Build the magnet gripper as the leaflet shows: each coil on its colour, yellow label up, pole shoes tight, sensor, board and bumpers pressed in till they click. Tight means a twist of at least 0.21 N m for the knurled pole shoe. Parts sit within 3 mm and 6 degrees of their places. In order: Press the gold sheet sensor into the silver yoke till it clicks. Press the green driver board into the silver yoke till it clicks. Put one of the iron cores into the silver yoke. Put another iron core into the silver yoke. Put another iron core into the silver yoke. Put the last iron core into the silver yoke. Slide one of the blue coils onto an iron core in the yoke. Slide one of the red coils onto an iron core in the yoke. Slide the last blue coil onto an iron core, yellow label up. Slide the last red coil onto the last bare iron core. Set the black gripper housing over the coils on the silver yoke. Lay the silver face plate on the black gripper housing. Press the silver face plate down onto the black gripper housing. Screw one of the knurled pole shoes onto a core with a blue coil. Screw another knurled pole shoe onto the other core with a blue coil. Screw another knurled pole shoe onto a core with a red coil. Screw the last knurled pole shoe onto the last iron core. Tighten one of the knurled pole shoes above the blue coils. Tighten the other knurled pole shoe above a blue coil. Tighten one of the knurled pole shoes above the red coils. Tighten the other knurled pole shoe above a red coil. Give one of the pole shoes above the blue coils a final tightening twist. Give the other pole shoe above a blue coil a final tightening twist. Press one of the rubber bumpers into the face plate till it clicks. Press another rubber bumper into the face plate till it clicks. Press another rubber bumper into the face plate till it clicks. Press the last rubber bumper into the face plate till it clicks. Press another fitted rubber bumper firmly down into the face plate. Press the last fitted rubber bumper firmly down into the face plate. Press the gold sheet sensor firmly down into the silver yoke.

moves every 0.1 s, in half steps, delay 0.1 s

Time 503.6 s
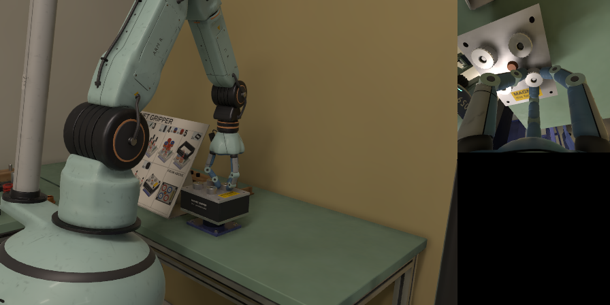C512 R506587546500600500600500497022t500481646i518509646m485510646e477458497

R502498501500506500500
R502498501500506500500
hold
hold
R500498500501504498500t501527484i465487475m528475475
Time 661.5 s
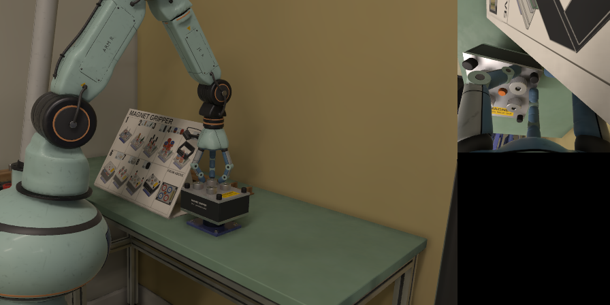C512 R495587563500600503584498554041t500470645i522513646m475515645e452457527

Rt500519495i481489491m522487491
R500502500
R500494500t500492504i512507505m489507505
R499472497t500487505i516510506m485510507
R499450493t500486505i517511506m483511507
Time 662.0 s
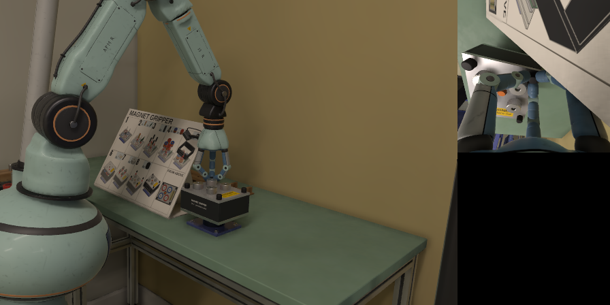C512 R495586563500600503584498554018t500481644i515508644m486508643e451456526

R501432482497500501500t500495502i507504502m493504503
R504424472i499500500m500500499
R506418464497498501500t500502500i496498499
R506416457496500500500t500502499i497498499m503498499
R507416456t500501499
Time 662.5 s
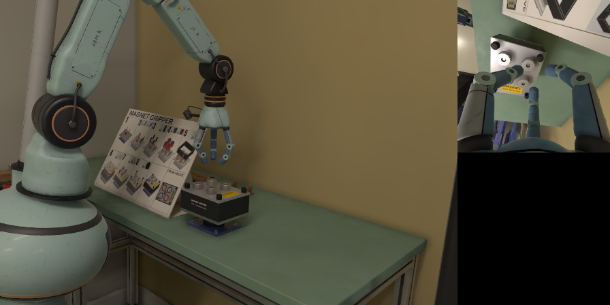C512 R496566556500600502584499554038t500473647i524514647m477514647e439449515

R507422456497500501500
R507442460
R504460468497500501500
R503480483
hold
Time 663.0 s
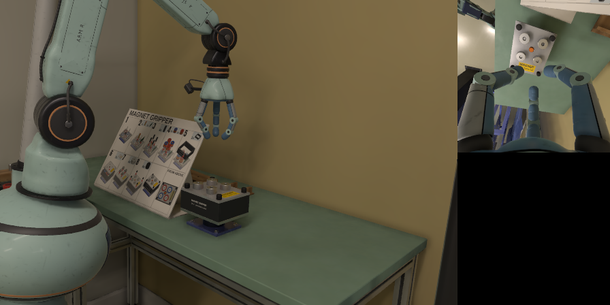C512 R497551546500600500584500554036t500474646i523513647m478513647e431446509

hold
R501504503t500501500i499499500m501499500
R498516515t500505500i495497500m505497500
R495530529
R495546536t500505500i495497500m505497500
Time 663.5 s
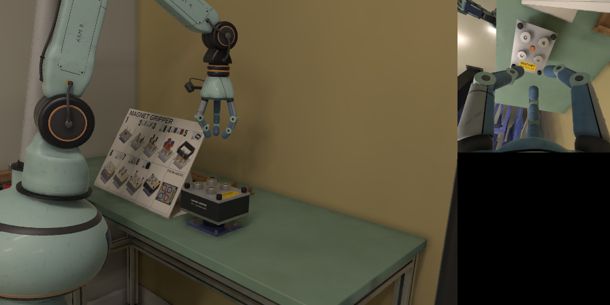C512 R497551547500600500584500554034t500475646i522513647m479512647e431447510

R495558536502500501500t500505500i495497500m505497500
R495564536t500505500i495497500m505497500
R495566536503500499500t500505500i495497500m505497500
R495564534t500505500i495497499m505497499
R494564531503500499500t500505500i495497499m505497499
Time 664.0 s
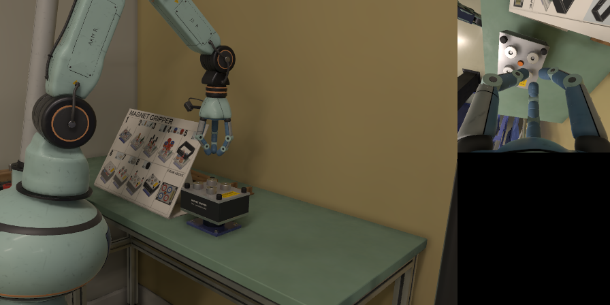C512 R496569558499600500584500554015t500484646i514508647m487507647e443451519

R498558524t500505500i495497500m505497500
R497550517503500499500t500505500i496498500m504498500
R497530510t500505500i496498500m504498500
Rt500505500i495497500m505498500
Rt500505500m504498500
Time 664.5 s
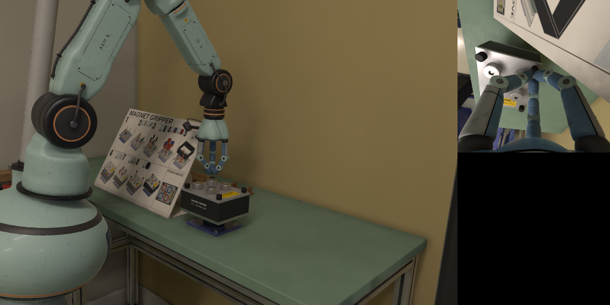C512 R495581563500600501584499554001t500491647i508505647m493504647e449455524

R501500498t500503499i497498498m504498498
Rt500505497i494496496m506496496
Rt500506497i493496496m507496496
R500502500
R501504503503502499500t500505498
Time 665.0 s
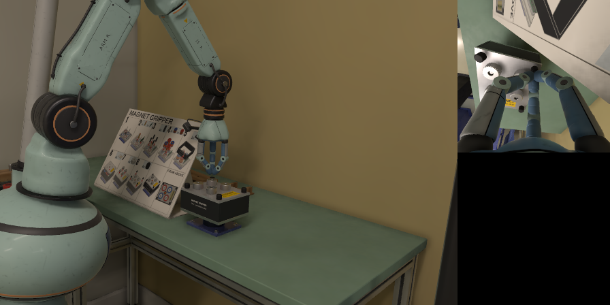C512 R495581563500600502584499554000t500493647i507504647m494504647e449455524

R501506503
R500508500500500500500
R500508500
R500506500
R500506500
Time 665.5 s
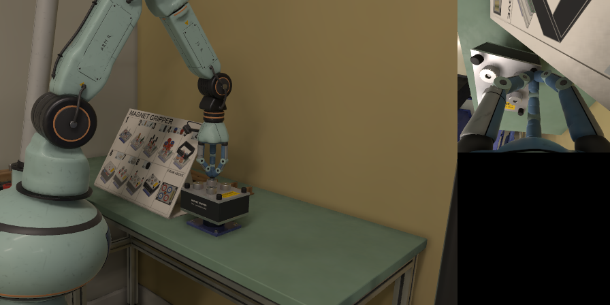C512 R495583563500600503585499553000t500493647i507504647m494504647e450455525

R500506500
R500506500i494497497
R500508500m506497497
R500510500t500504498
R500512500i494497497
R500500500
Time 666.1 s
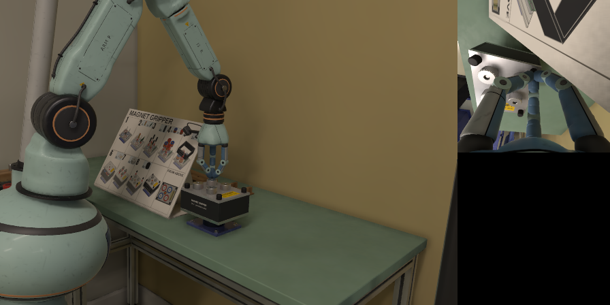C512 R495584563501600503584498553000t500493647i507503647m494503647e450456525

Rm505498497
hold
hold
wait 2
R491490492500504500500
R480482482500510500500
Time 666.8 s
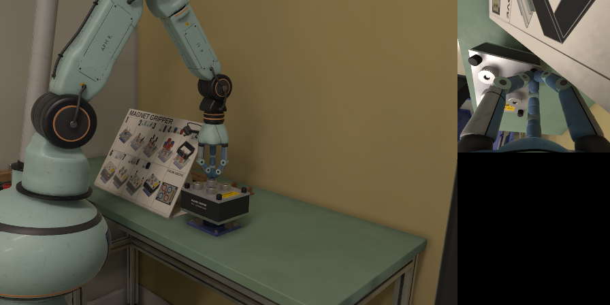C512 R495583563500600503585499553000t500493647i507504647m494504647e449455525

R469484466499524502500
R457494455499542502500
R452498450497552501500
R453500453496552502500
R457500458498540503500
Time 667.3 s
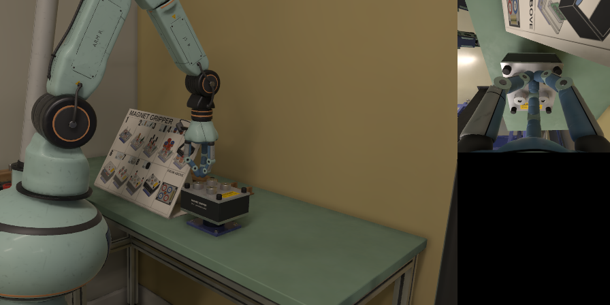C512 R485581552500600501598499522000t500493647i507504647m494504647e440450517

R465500464499526502500
R480500479498514499500
hold
R500500500499500502500
hold
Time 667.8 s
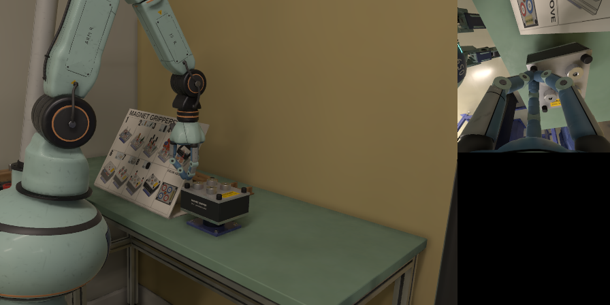C512 R479581546500600500600500505000t500493647i507504647m494504647e437448514

hold
hold
R500504500
R500508500
R500508500
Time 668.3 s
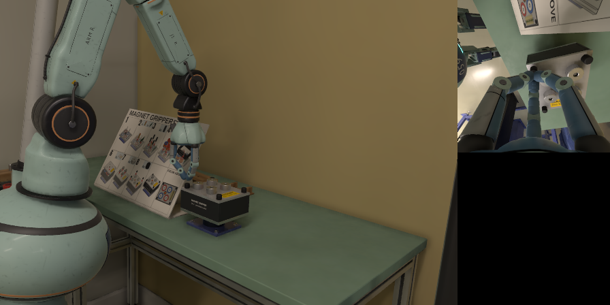C512 R479582546500600500600500505000t500493647i507504647m494504647e438449515

R500506500
R500506500i495497497
R500508500
R500508500
R500506500
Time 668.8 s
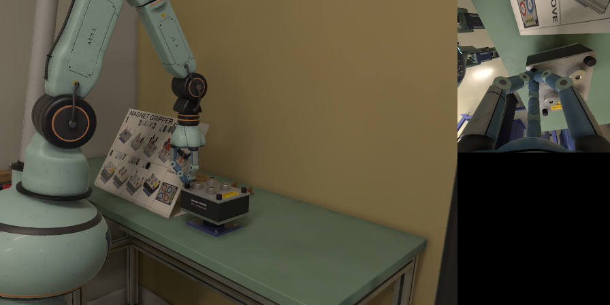C512 R479583546499600500600500505000t500493647i507504647m494504647e439449516

R500506500
R500508500
R500512500
R500514500
R500500500t500505497i493497497m507497497
Rt500512494i485492492m515493492
Rt500517490i479488485m521488485
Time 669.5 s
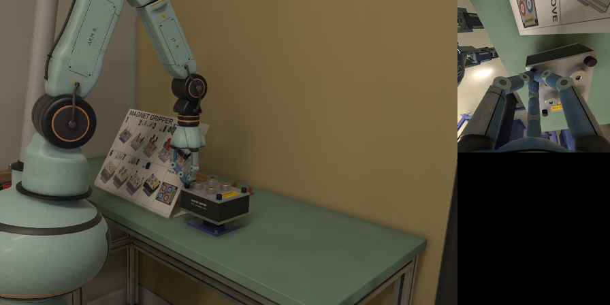C512 R479584546500600500600500505000t500493647i506504647m494504647e439450516

Rt500517490m522487485
Ri479488484
Rt500517490
R502498497t500515491i481489486m519489486
R512488486t500508495i489493493m511494493
R530480471500498500500t500502498i496497497m504498497
R550486452500494500500
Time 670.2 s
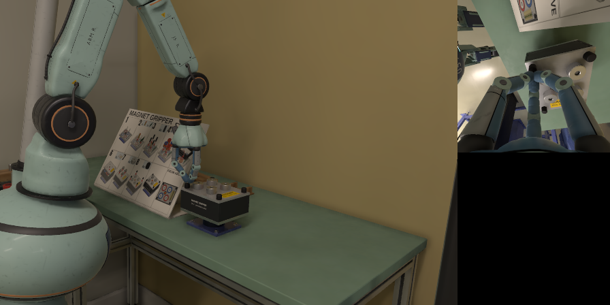C512 R481582544500600500600500505000t500493647i506503647m495504647e439449515

R564496440500492500500i496497497
R571500435498490499500m505498498
R565500438498490499500
R553500447
R539500460498496499500
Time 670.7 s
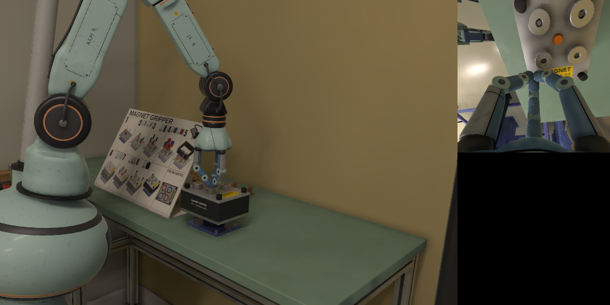C512 R498581528499600501599501513000t500492646i507503647m494504647e444451513

R520500481498498499500
hold
hold
hold
hold
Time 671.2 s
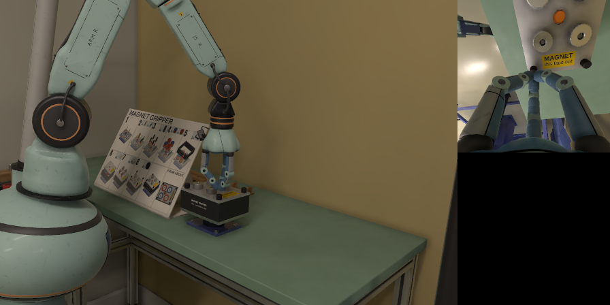C512 R501581524499600500599501514000t500492646i507503647m494504647e447452512

R500504500
R499508502
R501508503
R502506501
R501506498
R500508500
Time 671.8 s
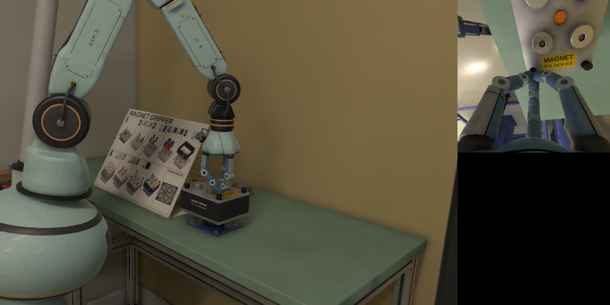C512 R501582525499600500599501514000t500492646i507503647m494504647e449452512

R500508500
R500508500
R500506500
R498508499
R497512501
R497512501
